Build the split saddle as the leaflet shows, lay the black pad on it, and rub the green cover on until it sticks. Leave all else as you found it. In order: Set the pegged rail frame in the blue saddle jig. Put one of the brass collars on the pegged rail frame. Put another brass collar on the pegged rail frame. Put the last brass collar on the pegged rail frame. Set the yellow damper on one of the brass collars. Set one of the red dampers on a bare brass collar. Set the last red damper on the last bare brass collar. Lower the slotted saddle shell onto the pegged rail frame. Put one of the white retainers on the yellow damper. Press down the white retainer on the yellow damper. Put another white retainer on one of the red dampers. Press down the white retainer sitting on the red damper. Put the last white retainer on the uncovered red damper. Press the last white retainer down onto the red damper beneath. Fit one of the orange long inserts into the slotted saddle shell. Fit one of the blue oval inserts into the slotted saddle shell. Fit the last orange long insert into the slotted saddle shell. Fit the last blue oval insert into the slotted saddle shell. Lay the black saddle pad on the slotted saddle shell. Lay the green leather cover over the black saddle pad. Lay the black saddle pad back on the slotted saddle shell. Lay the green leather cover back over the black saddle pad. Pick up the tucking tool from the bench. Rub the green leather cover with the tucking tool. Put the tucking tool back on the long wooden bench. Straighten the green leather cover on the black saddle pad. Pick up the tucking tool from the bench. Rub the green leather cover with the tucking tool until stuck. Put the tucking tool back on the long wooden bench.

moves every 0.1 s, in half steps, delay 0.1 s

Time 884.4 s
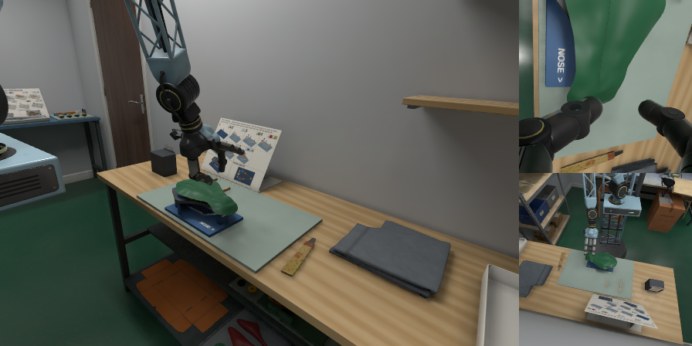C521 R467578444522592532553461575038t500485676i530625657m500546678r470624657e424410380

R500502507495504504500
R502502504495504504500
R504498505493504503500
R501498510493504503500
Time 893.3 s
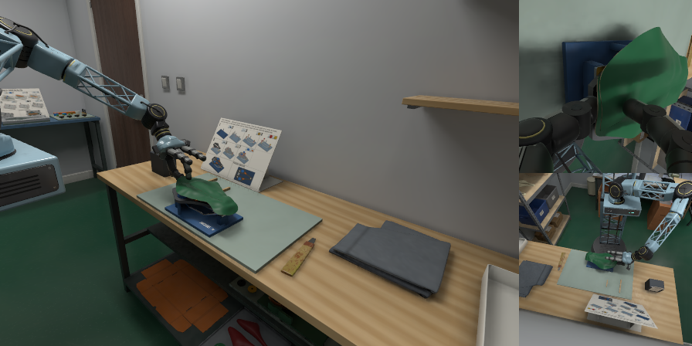C521 R432600491550575457556434451016t500486676i530625657m500525680r470624657e307488479

hold
hold
hold
hold
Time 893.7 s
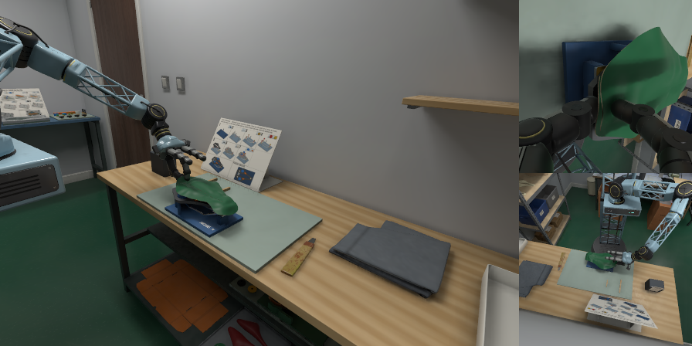C521 R432600491550575457556434451006t500486676i530625657m500515678r470624657e307488479

Rt500502500m500485494
hold
Rm500485493
Rm500488494
hold
Rm500488494
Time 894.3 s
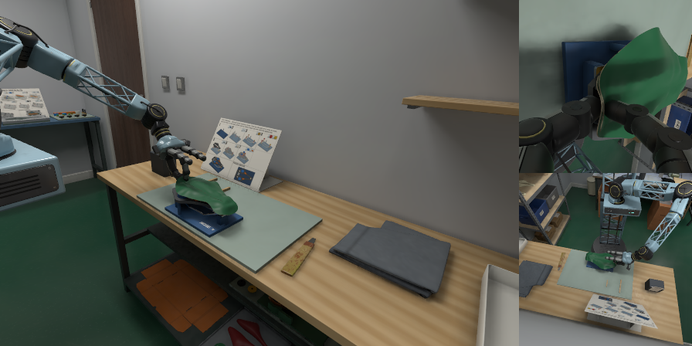C521 R432599491550575457556434451000t500485677i530625657m500508676r470624657e307488479

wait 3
R501496498
R499490497
R496488495
R494490494
R492494490
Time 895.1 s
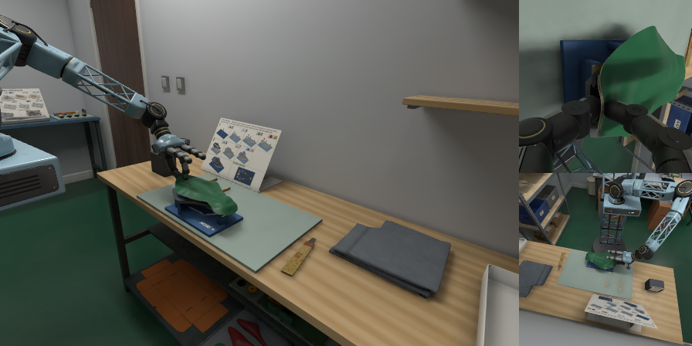C521 R431598490550575457557434450000t500484677i530625657m500507675r470624657e306486478

R490496486
R490498486
R490502486
R492504490
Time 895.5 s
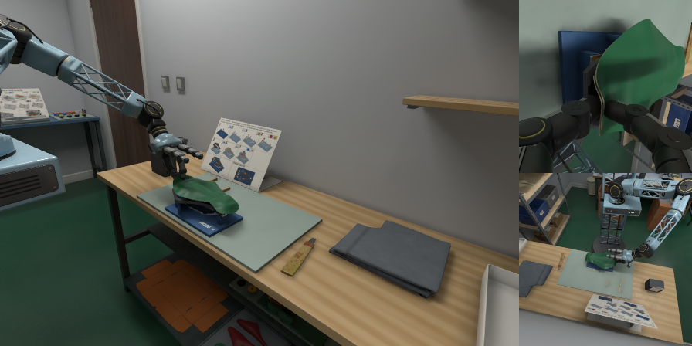C521 R429597488550575457556434451000t500484677i530625657m500507675r470624657e304485476

R493504493
R496502495
hold
Rm500489494
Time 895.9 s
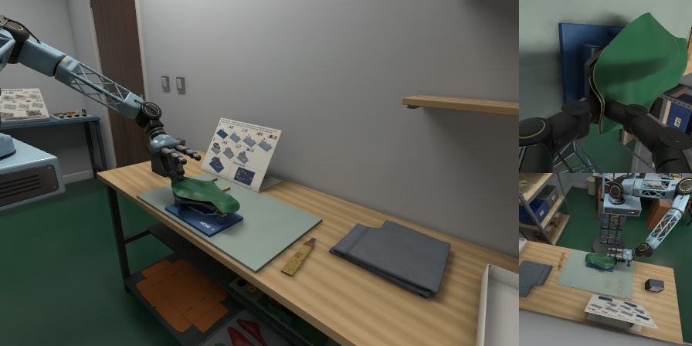C521 R428598486550575457556434451000t500484677i530625657m500507675r470624657e303485476

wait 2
R499502497
R496502495
R496504495
R497506498m500489494
R500506500
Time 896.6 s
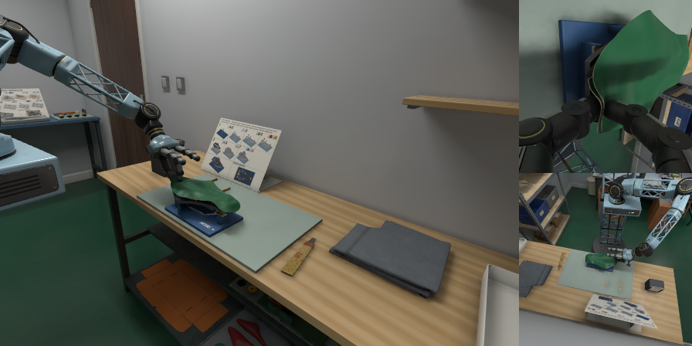C521 R427598486550575457556434451000t500484677i530625657m500507675r470624657e303485476

hold
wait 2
Rt500501499m500510501
hold
Rm500511502
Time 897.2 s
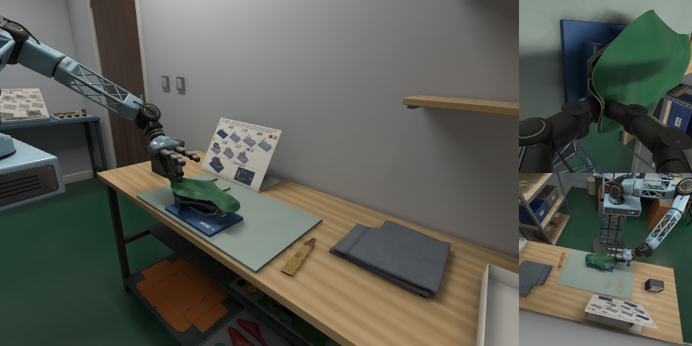C521 R427599486550575457556434451002t500485676i530625657m500511675r470624657e303485476

Rm500512502
Rm500512502
Rm500512502
Rm500512501
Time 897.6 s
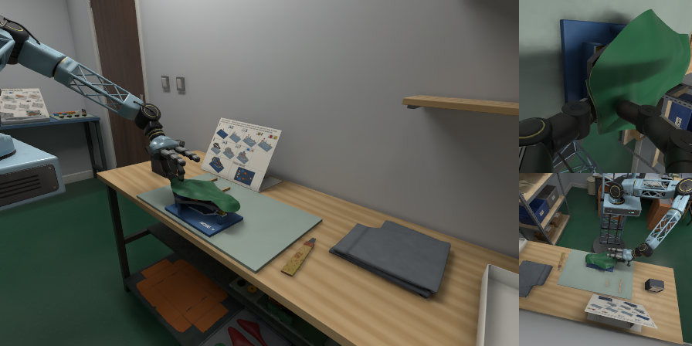C521 R427599486550575457556434451016t500485676i530625657m500525678r470624657e303485476

Rm500511500
Rm500511500
Rm500509500
hold
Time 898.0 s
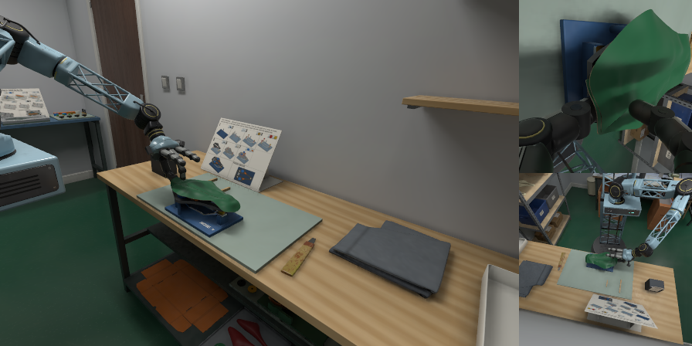C521 R427599486550575457556434451030t500485676i530625657m500538678r470624657e303485476

hold
hold
R495504504
R487506509
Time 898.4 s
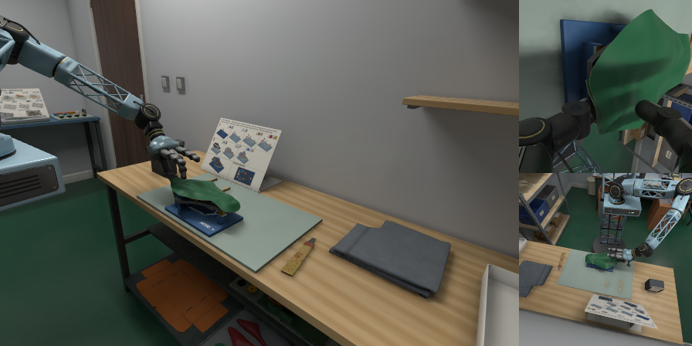C521 R427599486550575457556434450034t500485676i530625657m500542678r470624657e303485476

R480504516
R478500519
R479494522
R481484523
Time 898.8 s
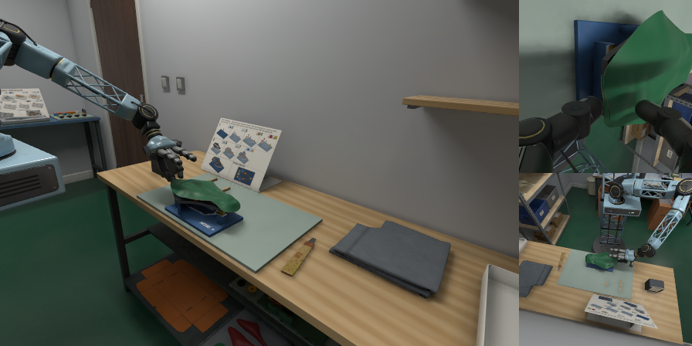C521 R422599490550575457556434451034t500485676i530625657m500542678r470624657e300486475

R486466522
R494456517
R501468510
R502488504
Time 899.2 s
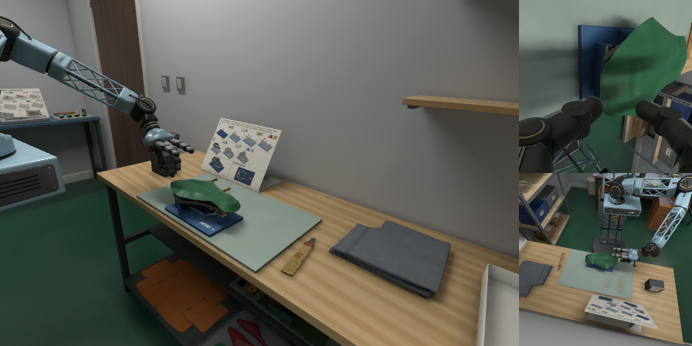C521 R420592494550575457557434450034t500485676i530625657m500542678r470624657e299482473

hold
hold
R508496498501506503500e512500507
R517490499504512505500
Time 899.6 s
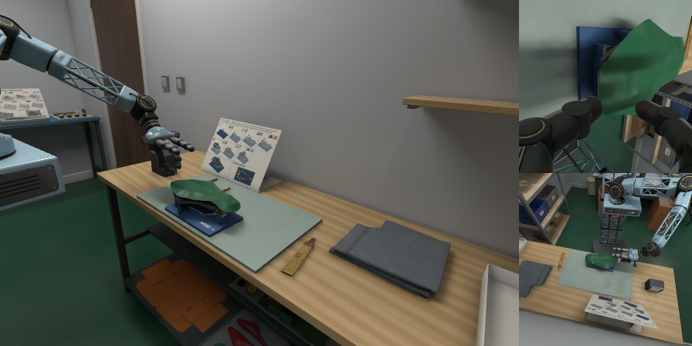C521 R421592494549576456556434450034t500485676i530625657m500542678r470624657e300482473

R523486501507516507500
R524486499507518507500
R527484496509520508500
R531484496509522508500
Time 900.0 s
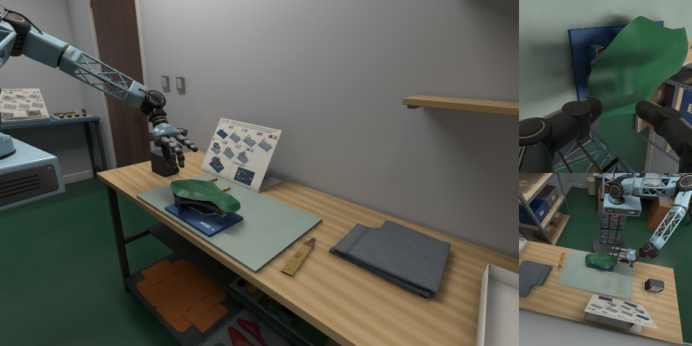C521 R426589494539580455552440439034t500485676i530625657m500542678r470624657e309478476

R538482493511528509500
R542484493511530509500
R538488493508526505500
R531494492507522504500
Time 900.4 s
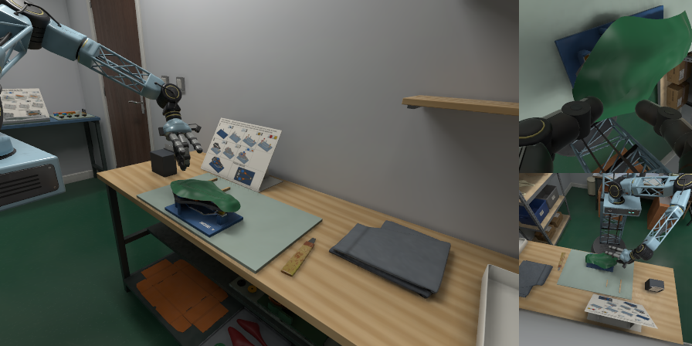C521 R434586492525585454541448425034t500485676i530625657m500542678r470624657e323473480

R529494492505522503500
R531494492505522503500
R533496493506522502500
R531498492504522500500
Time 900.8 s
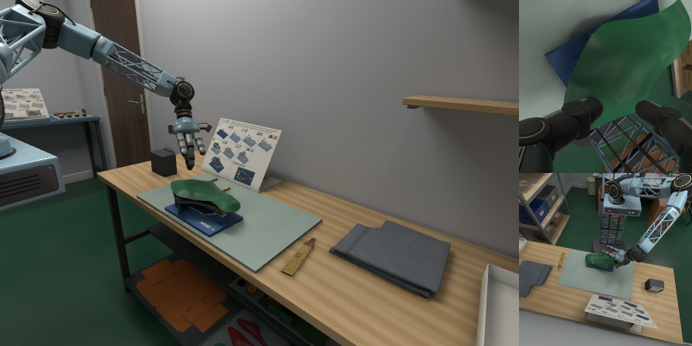C521 R440585490516588455529452417034t500485676i530625657m500542678r470624657e332472483

R533500490503524502500
R533500490503524502500e546510513
R534500488502524501500e542514512
R532502487500524500500e542516512
